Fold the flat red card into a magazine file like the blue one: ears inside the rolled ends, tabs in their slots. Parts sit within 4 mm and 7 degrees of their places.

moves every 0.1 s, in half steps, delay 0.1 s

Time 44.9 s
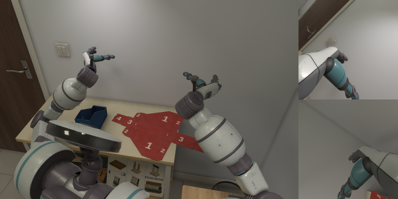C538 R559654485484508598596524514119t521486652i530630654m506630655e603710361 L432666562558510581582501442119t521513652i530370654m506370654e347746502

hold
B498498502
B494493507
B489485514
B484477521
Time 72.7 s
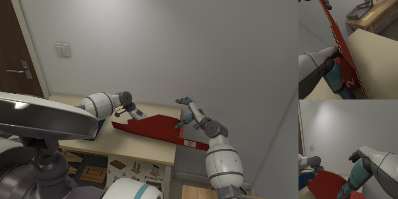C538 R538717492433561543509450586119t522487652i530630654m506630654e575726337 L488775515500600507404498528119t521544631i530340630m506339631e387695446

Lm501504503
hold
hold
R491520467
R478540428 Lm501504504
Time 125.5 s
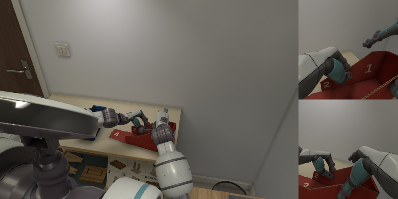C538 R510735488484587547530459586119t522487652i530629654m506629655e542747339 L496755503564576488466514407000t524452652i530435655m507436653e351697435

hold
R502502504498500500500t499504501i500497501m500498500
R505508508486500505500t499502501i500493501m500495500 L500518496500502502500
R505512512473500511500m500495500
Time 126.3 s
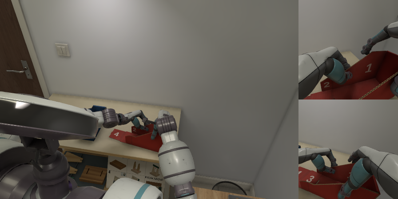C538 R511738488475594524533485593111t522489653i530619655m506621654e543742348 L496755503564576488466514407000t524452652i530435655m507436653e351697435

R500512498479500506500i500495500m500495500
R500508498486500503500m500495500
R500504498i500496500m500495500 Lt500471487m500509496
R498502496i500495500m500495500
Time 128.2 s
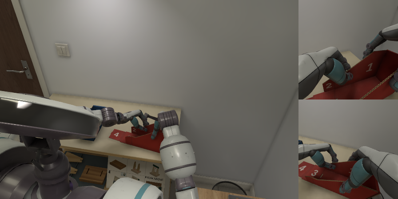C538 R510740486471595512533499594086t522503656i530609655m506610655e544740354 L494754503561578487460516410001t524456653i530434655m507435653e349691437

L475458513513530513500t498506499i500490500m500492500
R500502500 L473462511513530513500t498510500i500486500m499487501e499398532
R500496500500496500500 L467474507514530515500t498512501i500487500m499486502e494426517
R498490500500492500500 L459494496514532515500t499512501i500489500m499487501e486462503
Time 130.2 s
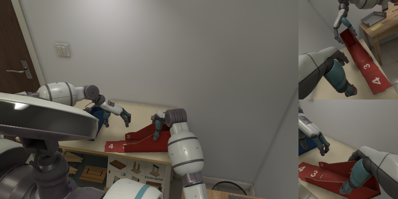C538 R508741486469595502499497600086t521502655i530607655m506608654e550735356 L453749503506600500400506498095t521500653i530385655m506385655e337668440

L501500506
hold
hold
hold
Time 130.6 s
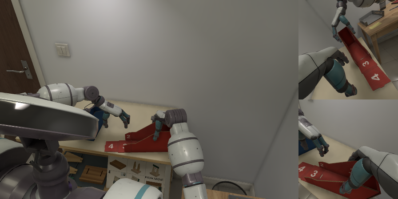C538 R508741486469595503499497600086t521503655i530608655m506609654e551735356 L452751503505600500400505499095t521500653i530385655m506385655e338668440

L501502506
L501502508
L501502508
hold
hold
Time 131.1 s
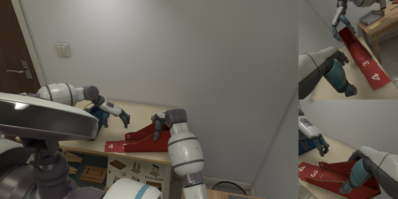C538 R508741486469595503499497600086t521503655i530608655m506609654e551735356 L452751504505600500400505499095t521500653i530385655m506385655e338669440

R498518502 L496536500500498500500e502506500
R498516502 L493566495500496500500
R498516504 L494566481
L499536470
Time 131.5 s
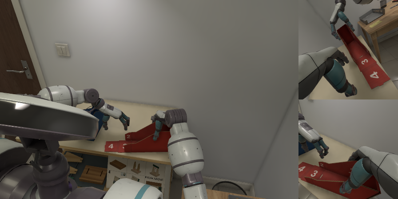C538 R508741486469595502499497600086t521503655i530608655m506609654e551735356 L451757503505600500400505497095t521500653i530385655m506385655e338670440

R498516502 L502516460
L503508455
L505504451
L507504451e483488494
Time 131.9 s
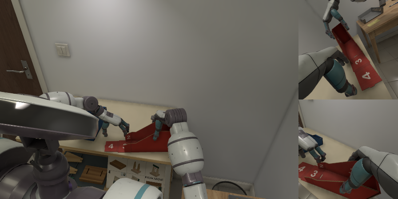C538 R508741486469595502499498600086t521503655i530608655m506609654e551735356 L451762495505600501400505496095t521500653i529385655m506385655e335672437

L516504456i501500499
L529502465
L542500480
L554500494
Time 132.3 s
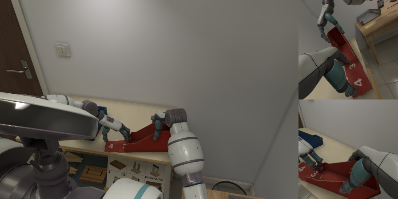C538 R508741486469595502499498600086t521503655i530608655m506609654e551735356 L453762486505600501400505496094t521500653i530385654m505386655e332670436

L559500510
L554500519m500497499e547502527
L539500524m500496499
L519500526i500500501
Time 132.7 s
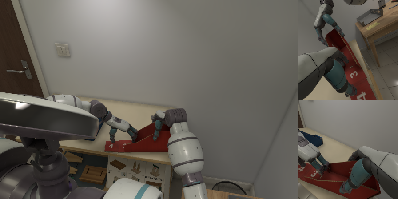C538 R508741486469595502499498600086t521503655i530608655m506610655e551735356 L464762486505600500400505497094t521500653i530385654m506386655e340671441

L506502519
L501496508
L499470494m498498501
L496440484
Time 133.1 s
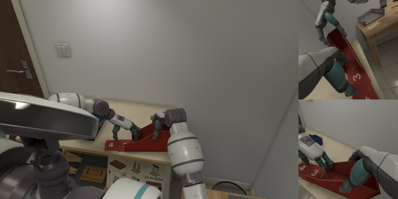C538 R508741486469595503500497600085t523504656i530609655m506610654e550735356 L467761489505600500400505497095t521500653i530385655m507384654e343672442

Rt498517501 L487430473m498500500
L474442460m499501500e454460483
L457466436m500502500e441466470
L447490415e429478457
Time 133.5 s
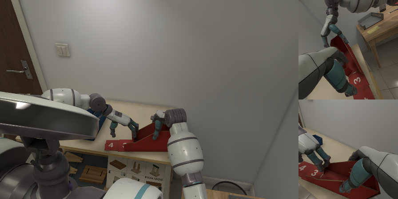C538 R508741486469595503500497600085t522504656i530609655m506610654e550735356 L464749483505600501400505497095t521500653i530385655m505383654e336665440

L446518405m501501500e433494455
L455528414e446500459
L475522448
L492508485
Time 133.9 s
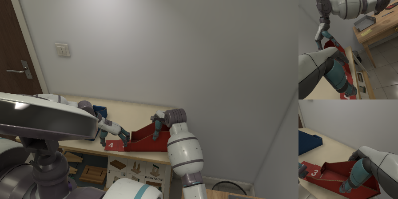C538 R508741486469595503500497600085t522504656i530609655m506610654e550735356 L453750465505600501400505497095t521500653i530385655m506384655e323662431

hold
Rt497516501
hold
hold
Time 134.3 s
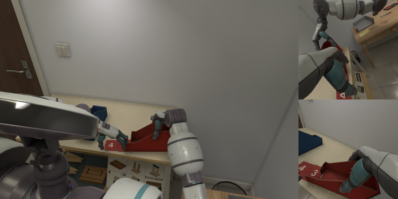C538 R508741486469595503500497600085t522504656i530609655m506610654e550735356 L452751462505600500400505497095t521500653i530385655m506385655e321662430

hold
L500502500
hold
hold
hold
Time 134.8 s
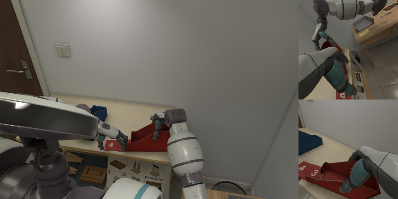C538 R508741486469595503500497600085t522504656i530609655m506610654e550735356 L452751462505600500400505497095t521500653i530385655m506385655e321662430

L497538510500502500500
L494572519500504500500
L493570529
L496538539
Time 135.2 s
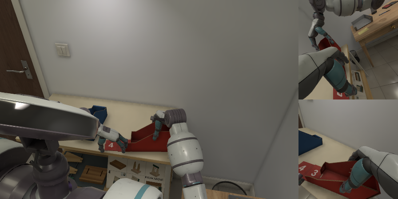C538 R508741486469595503500497600085t522504656i530609655m506610654e550735356 L451760464505600500400505499095t521500653i530385655m506385655e323665430

L501516546
Rt496516501i500485500 L501508548e520502514
L502502554
L504500556
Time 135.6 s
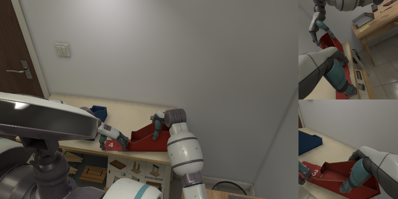C538 R508741486469595503500497600085t522504656i530609655m506610655e550735356 L451763473506600500400506499094t521500653i530385655m507385655e326668432

L513502549m498499500
L524502542
L541500528
L552500513e541502528
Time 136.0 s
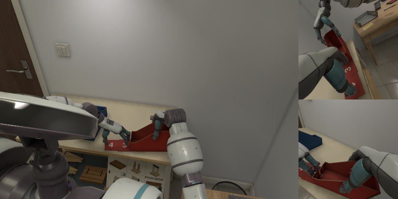C538 R508741486469595503501497600085t521504656i530609655m506610655e550735356 L454762482506600500400506499094t521500653i530385655m505386655e331670435

L556500498e539498526
L553500488i500498499e534498521
L540498482i500497499m500498500
L522500480
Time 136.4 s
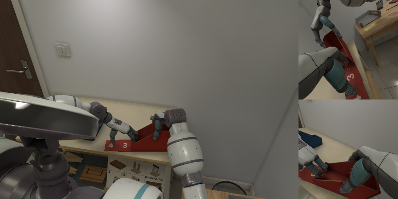C538 R508741486469595503500497600085t521504656i530609655m506610655e550735356 L465762481506600500400506499093t521500653i530387655m505385655e339670440

L509502485i500497499m501500500
hold
hold
L502500500500502500500i501497500
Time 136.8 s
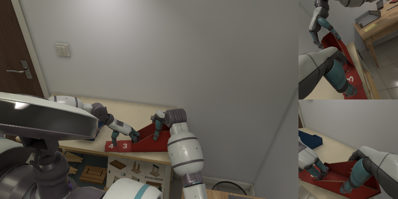C538 R508741486469595503500497600085t519504655i530609655m506610655e550735356 L466762479505600500400505498094t521500653i529386654m506384655e340670441

L502500500
Li502497500
Rt500517501
L502496500t500498500i502501500m500502500
L498466502502498500500t500494500i501506500m500505500
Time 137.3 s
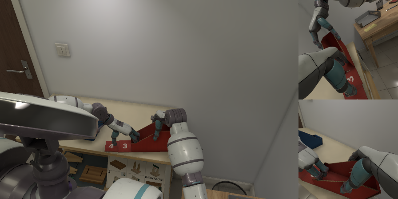C538 R508741486469595502500497600085t519504655i530609655m506610655e550735356 L466762479505600500400505498095t521500653i529384654m506384655e340670441

L492436503506496499500t500491500i501509500m500508500
Rt502517501 L471428493516496500500t500490500i500511500m500510500
L451448477526498503500t500489500i500511500m500511500
L444480460533500505500t500489500i500511500m500511500
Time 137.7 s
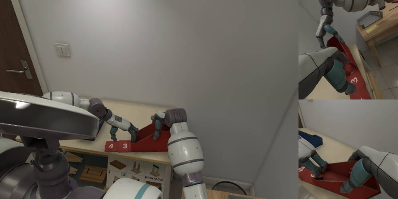C538 R508741486469595502500498600085t520504655i530609655m506610654e550735356 L464752479505600506400505496078t521491653i530394654m506393655e335664439

L446506447535500504500t500490500i500511500m500511500e435494454
L447524439535500506500t500491500i500511500m500511500
L447524439535500506500t500491500i500506500m500510500
L448522441535498506500t500492500i500505500m500505500
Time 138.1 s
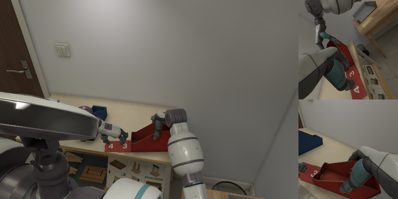C538 R508741486469595502500497600085t521504655i530609655m506610654e551735356 L452751469502595530400503497051t522479653i530408654m506407655e321663430

R498514500 L450526445535498506500t500498500i500503500m500504500
R500504500498500500500 L464528464537500504500t500497500i500503500
R504494502500502502500 L476530482536502502500t500496499i500503499m500503499
R512488503499502508500 L483532490536500502500t500499500i500501500m499500500
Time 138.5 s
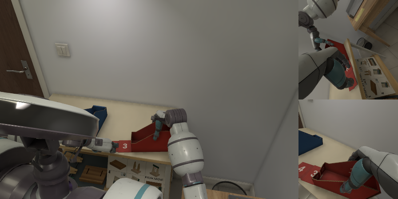C538 R508741486469595503500497600085t521505655i530609655m506610655e551735356 L442755459498585553400500496039t522472653i530413654m506414655e310670418

R522484502499502514500 L483532492538500502500t500499500m500499500
R528486499498500518500 L485536490538500502500m500499500
R528488499498500520500t500517501 L485538490536500502500
R528490501498500520500 L488546497528502501500e504538483
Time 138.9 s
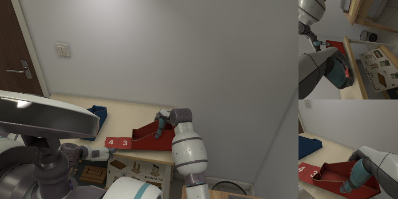C538 R511738486461592503501497600085t521505655i530609655m506610655e552735355 L439761458497569573400500496036t522470653i530414654m506414654e308679411

R526492501500500518500 L492550505518502502500e509532491
R518496502499500512500 L497536506e508520497
hold
R500504498500500500500 L500504498500500500500
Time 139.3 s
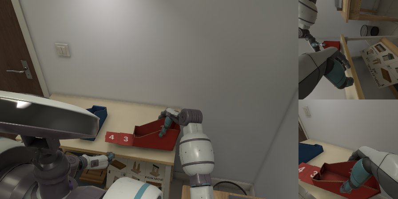C538 R516735487450586503501498600085t520505655i530609655m506610655e553735354 L437768459497557582400500497036t522470653i530414654m506414654e309685408

L500502498
hold
hold
hold
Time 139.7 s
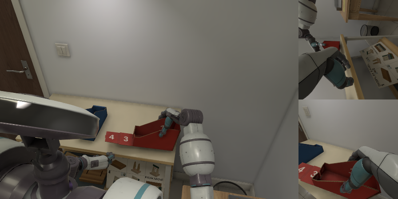C538 R516735486450586503501497600085t520505655i530609655m506610655e553735354 L437769459497557582400500497036t522470653i530414654m506414654e309686408

hold
R500502498
L500500498
hold
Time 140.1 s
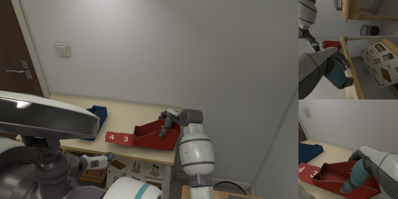C538 R516735486450586503501498600085t520505655i530609655m506610655e553735354 L437769459497557582400500497036t522470653i530414654m506414654e309686408

hold
hold
L499502528
L500502556
L500500574
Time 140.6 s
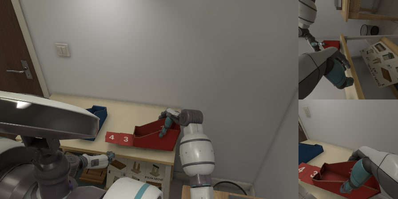C538 R516735486450586503501498600085t520505655i530609655m506610655e553735354 L437769462497557582400500497036t522470653i530414654m506414654e309686409

R498502500 L499498570
R490508499501500494500 L497496553496500498500
R479514496503500486500 L497492532491500495500
R473516495502500482500 L498490518485500490500e495476507
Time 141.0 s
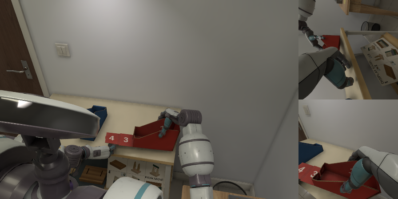C538 R515737486452588503501497600085t520505655i530609655m506610655e553735354 L437768475498559581400501497036t522470653i530414654m506414654e311684412

R471514495502500482500 L499488514480500486500
R474514497500500482500t498516501 L503486512476502484500
R476518498498498484500 L509484509472504485500
R482520500499498488500 L521468512468504485500
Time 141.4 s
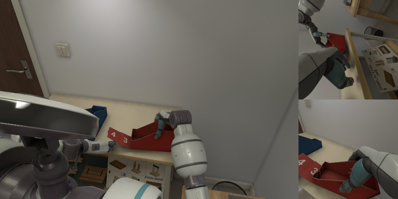C538 R510739486464593505502495600084t522505656i530609655m506610655e551736354 L438766477505570571400509497036t522470653i530414654m506414654e310679413

R488522499 L534454515466504483500
R496516500 L540452514466504485500
L540462514469504489500
L537470512471506491500
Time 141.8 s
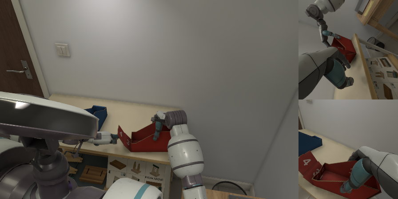C538 R508741486468595505501495600085t520505655i530609655m506610655e550736354 L445758478514583554402519497036t522470653i530414654m506414654e311670418

L533476513473506493500
L531476513475506493500
L529480511477506492500m499500501
L527484509479506494500
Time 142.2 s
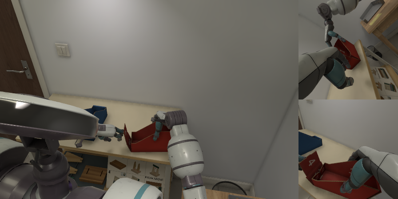C538 R508741486468595505501495600085t520505655i530609655m506610655e550736354 L452753480521590537403524497036t522470653i530414654m506414654e318658429

L525488509479506494500
L527488511477506494500
L529488513475506495500e603384562
L532488517474506497500e612394557
